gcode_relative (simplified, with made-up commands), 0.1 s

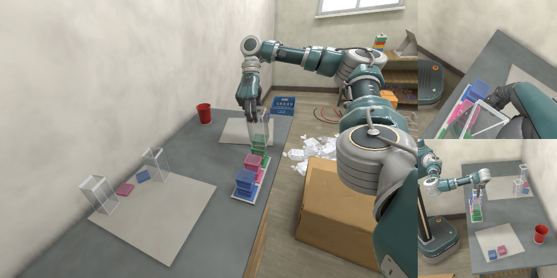R 144 -546 246, -16 0 -99, 55 83 -9, 57, tips 15 11 124, 24 83 125, 7 83 125, -10 43 56, -22 42 51. Base. Camera 339 59 577, -2 -83 -56, -99 11 -13

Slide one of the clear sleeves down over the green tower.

G91 G1 X1.5 Y-0.4 Z-4.8 A0.0 B0.0 C0.0 S41.9
